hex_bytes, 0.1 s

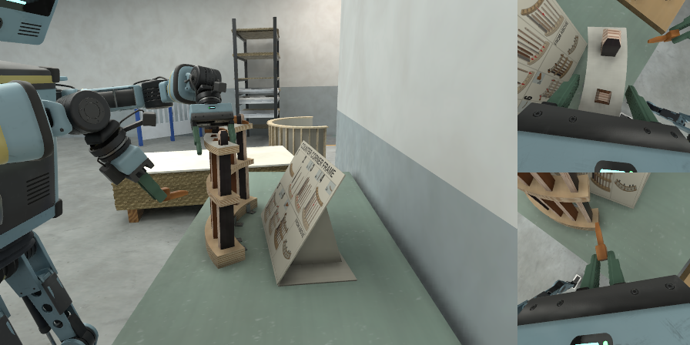R -214 224 647, 42 83 36, 66 -1 -75, 15. L -114 175 858, 17 83 -54, -95 0 -31, 80. Base. Camera 471, -1 27 96, 100 2 0

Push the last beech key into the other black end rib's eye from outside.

8F57797A37B780D865FFF800800800800800800465800800800
